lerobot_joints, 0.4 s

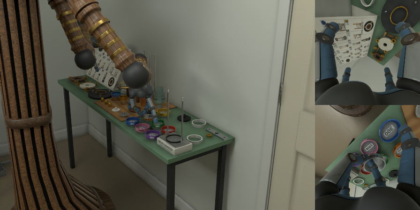R joints 58 46 -122 114 35 -85 57, 445 -100 109, 5 1 -100, 97 25 5, 0, tips 0 -8 178, 116 0 177, 0 8 178, -116 0 177. L joints -63 31 132 132 -5 -79 -9, 396 582 245, 39 42 -82, -23 -82 -53, 195, tips 0 110 179, 110 0 179, 0 -110 179, -110 0 179. Torso joints 532. Base. Camera -256 -1940 951, 37 85 -37, 92 -39 0
{"right_j1.pos": 58.2, "right_j2.pos": 45.9, "right_j3.pos": -122.2, "right_j4.pos": 114.0, "right_j5.pos": 35.0, "right_j6.pos": -84.7, "right_j7.pos": 56.7, "right_grip.pos": 0, "right_thumb_x.pos": 0.0, "right_thumb_y.pos": -8.1, "right_thumb_z.pos": 177.7, "right_index_x.pos": 115.7, "right_index_y.pos": 0.0, "right_index_z.pos": 177.4, "right_middle_x.pos": 0.0, "right_middle_y.pos": 8.1, "right_middle_z.pos": 178.4, "right_ring_x.pos": -116.2, "right_ring_y.pos": 0.0, "right_ring_z.pos": 177.1, "left_j1.pos": -63.5, "left_j2.pos": 31.2, "left_j3.pos": 131.5, "left_j4.pos": 132.1, "left_j5.pos": -5.3, "left_j6.pos": -78.9, "left_j7.pos": -9.3, "left_grip.pos": 100, "left_thumb_x.pos": 0.0, "left_thumb_y.pos": 109.7, "left_thumb_z.pos": 178.8, "left_index_x.pos": 109.8, "left_index_y.pos": 0.0, "left_index_z.pos": 178.8, "left_middle_x.pos": 0.0, "left_middle_y.pos": -109.8, "left_middle_z.pos": 178.8, "left_ring_x.pos": -109.8, "left_ring_y.pos": 0.0, "left_ring_z.pos": 178.8, "t1.pos": 531.8, "forward.pos": 0.0, "left.pos": 0.0, "turn_left.pos": 0.0}

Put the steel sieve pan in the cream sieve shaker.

{"right_j1.pos": 72.7, "right_j2.pos": 54.0, "right_j3.pos": -134.3, "right_j4.pos": 121.2, "right_j5.pos": 31.1, "right_j6.pos": -76.1, "right_j7.pos": 55.8, "right_grip.pos": 0, "right_thumb_x.pos": 0.0, "right_thumb_y.pos": 5.8, "right_thumb_z.pos": 168.9, "right_index_x.pos": 115.6, "right_index_y.pos": 0.0, "right_index_z.pos": 177.4, "right_middle_x.pos": 0.0, "right_middle_y.pos": -12.4, "right_middle_z.pos": 164.0, "right_ring_x.pos": -115.9, "right_ring_y.pos": 0.0, "right_ring_z.pos": 177.3, "left_j1.pos": -63.5, "left_j2.pos": 31.2, "left_j3.pos": 131.5, "left_j4.pos": 132.0, "left_j5.pos": -5.4, "left_j6.pos": -78.8, "left_j7.pos": -9.3, "left_grip.pos": 100, "left_thumb_x.pos": 0.0, "left_thumb_y.pos": 109.7, "left_thumb_z.pos": 178.8, "left_index_x.pos": 109.8, "left_index_y.pos": 0.0, "left_index_z.pos": 178.8, "left_middle_x.pos": 0.0, "left_middle_y.pos": -109.8, "left_middle_z.pos": 178.8, "left_ring_x.pos": -109.8, "left_ring_y.pos": 0.0, "left_ring_z.pos": 178.8, "t1.pos": 531.8, "forward.pos": 0.0, "left.pos": 0.0, "turn_left.pos": 0.0}
